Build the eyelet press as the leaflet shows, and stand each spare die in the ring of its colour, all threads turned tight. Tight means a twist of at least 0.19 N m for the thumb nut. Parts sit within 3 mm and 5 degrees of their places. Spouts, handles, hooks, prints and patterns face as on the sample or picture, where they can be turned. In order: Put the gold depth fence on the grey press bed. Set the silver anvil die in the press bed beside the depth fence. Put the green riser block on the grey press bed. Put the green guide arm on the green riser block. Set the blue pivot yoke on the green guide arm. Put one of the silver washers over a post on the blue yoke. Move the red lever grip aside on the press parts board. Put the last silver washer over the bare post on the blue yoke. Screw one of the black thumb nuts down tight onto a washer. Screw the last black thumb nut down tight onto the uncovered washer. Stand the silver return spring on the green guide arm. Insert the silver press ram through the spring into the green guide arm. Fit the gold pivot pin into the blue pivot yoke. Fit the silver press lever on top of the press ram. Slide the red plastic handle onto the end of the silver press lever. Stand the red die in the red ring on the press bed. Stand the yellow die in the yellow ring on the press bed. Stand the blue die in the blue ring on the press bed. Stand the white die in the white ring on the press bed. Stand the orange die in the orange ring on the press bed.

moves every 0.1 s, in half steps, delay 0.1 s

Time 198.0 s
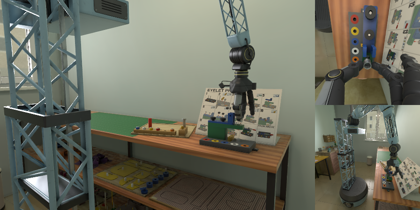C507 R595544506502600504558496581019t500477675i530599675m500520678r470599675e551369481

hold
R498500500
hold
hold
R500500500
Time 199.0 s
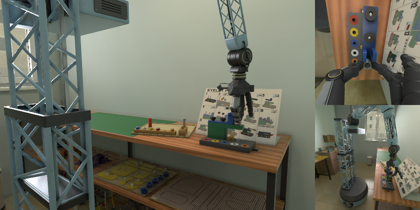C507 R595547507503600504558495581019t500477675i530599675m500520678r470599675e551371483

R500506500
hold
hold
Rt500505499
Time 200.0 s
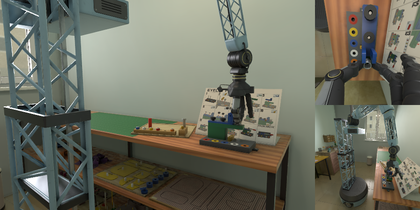C507 R595548507503600504558495581022t500476676i530599675m500522678r470599675e552372483

Rt500495500m500504500
Rt500496500i500505497m500504500r500505497
Ri500514491r500514491
Ri500519487r500519487
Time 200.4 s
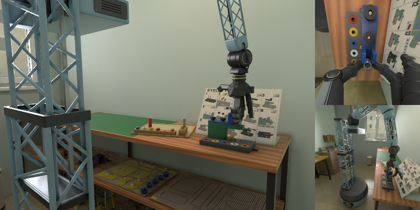C507 R595548507503600504558495581030t500472676i530602674m500526678r470601674e552372483

R498492500t500499500r500516489
R498482500i500512491r500513490
R500466498i500508494
R500454498r500505496
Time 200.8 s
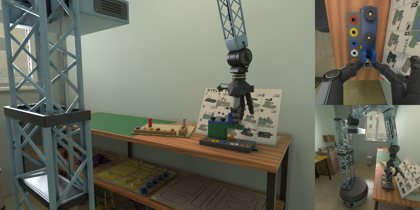C507 R594545507503600504558495581032t500471676i530621660m500526678r470621660e551369483

R489444509i500502498
R473442523500498500500t500499500m500502500r500501499
R454450547500494502500t500495500i500502498m500505500
R435462569498492502500
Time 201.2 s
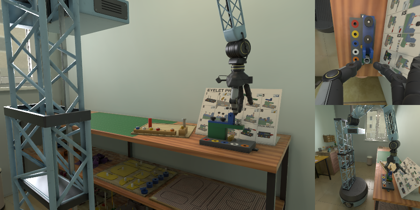C507 R592535509504600504558494581032t500471676i530622659m500527678r470625657e548360484

R422474583498492502500r500503497
R413478592500492500500
R410480594500490500500
R410480594500490502500
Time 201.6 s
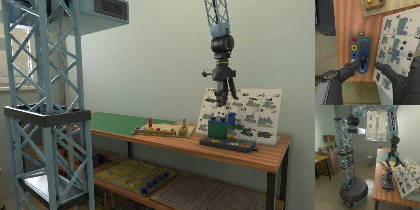C507 R574528527503600504552495585041t500466676i530623659m500531678r470622660e537350502

R410482594500490502500
R412480594500490502500
R411480592500490502500r500504496
R413482590500490500500
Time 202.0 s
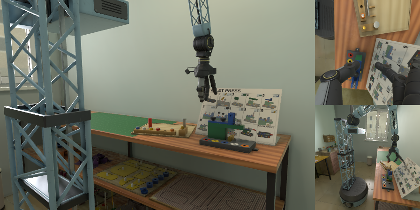C507 R558525545502600504547496588042t500466676i530623659m500531678r470622660e528346515

R420492583500492500500
R431506574500492502500
R451530553500494502500
R470552533
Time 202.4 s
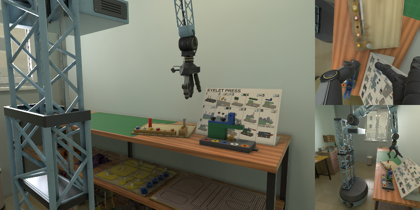C507 R540524564502600504541496591042t500466676i530623659m500531678r470622660e515346532

R486574514500498500500
R495584505
R500582500
R502570498
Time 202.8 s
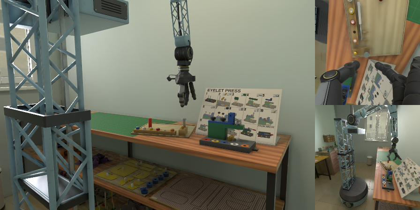C507 R537537567501600503539497592042t500466676i530623659m500531678r470622660e516357537

R500550498
R500532498
R500514500
hold
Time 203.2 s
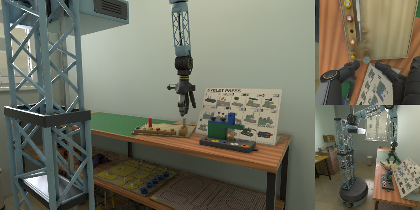C507 R537549567501600503539497592042t500466676i530623659m500531678r470622660e518367540

hold
hold
R500504500
R500508500
